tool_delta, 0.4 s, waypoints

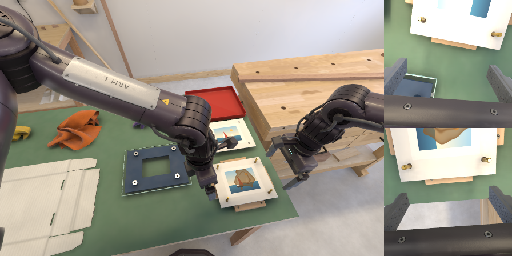R 280 538 273, -17 98 -3, -18 0 98, 110. L 40 526 238, 15 99 4, 28 0 -96, 110. Base. Head 2 50. Camera 600, 0 77 64, 100 0 0

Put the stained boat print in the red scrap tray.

R502500502 L512508516498502512500 B500500500
